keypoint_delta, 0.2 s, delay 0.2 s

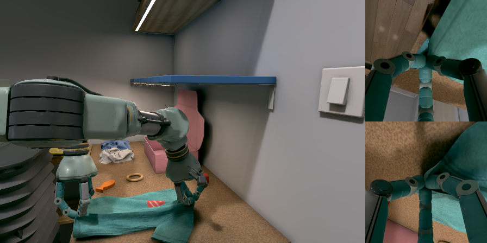R 27 328 608, 25 93 26, -97 25 2, 2, tips 0 -10 144, 7 3 143, -8 3 143. L -259 328 525, 4 98 -17, 26 16 95, 0, tips 0 7 143, 7 -4 143, -6 -5 143. Base. Camera 385, 0 17 99, 100 -1 0

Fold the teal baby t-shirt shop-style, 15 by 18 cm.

R503492454522475541503484544t500517490i478488483m523488483 L504484488509498486503489466t500484490i479512484m521513483 B500500500
